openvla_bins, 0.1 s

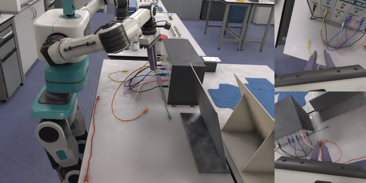R 77 -119 1227, 14 82 55, -45 55 -71, 11. L -69 -263 1540, 7 84 54, 45 46 -76, 30. Base. Camera 1593, 5 -87 -48

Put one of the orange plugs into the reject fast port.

129 120 149 131 119 123 0 128 128 128 128 128 128 60 128 128 128
